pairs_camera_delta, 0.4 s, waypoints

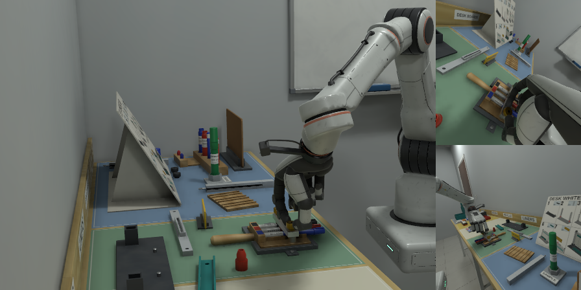R 159 175 1246, 3 98 20, -18 -19 96, 7, tips 18 45 154, 31 84 157, 9 63 98, -14 59 88, -30 57 80. Base. Camera 483, -3 -98 -21

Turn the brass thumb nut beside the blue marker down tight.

position x=+0 y=+0 z=+0 rotation rx=+0.0 ry=+0.0 rz=-0.1 grip=-1 thumb thumb_x=+7 thumb_y=-3 thumb_z=+0 index index_x=-5 index_y=+3 index_z=+0 middle middle_x=+0 middle_y=+0 middle_z=+0 ring ring_x=+0 ring_y=+0 ring_z=+0 little little_x=+0 little_y=+0 little_z=+0 | base forward=+0 left=+0 turn_left=+0.0
